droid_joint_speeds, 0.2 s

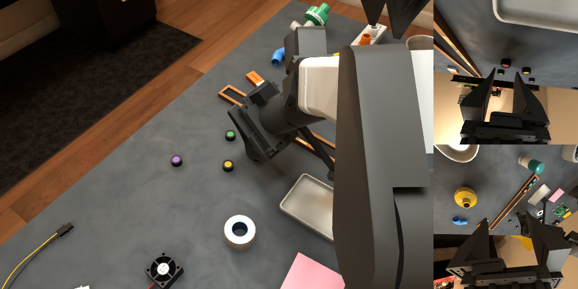R joints 10 -10 100 84 66 -34, 254 -217 182, 1 42 -91, -71 64 29, 75. L joints 53 12 117 23 118 40, 339 27 33, 63 -5 -78, 9 100 1, 40. Camera 139 364 531, 42 -47 -78, -78 -62 -5

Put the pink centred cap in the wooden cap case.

[0.00, 0.00, 0.00, 0.00, 0.00, 0.00, 0.00, -0.02, 0.08, 0.13, -0.19, 0.00, 0.00, 0.50]
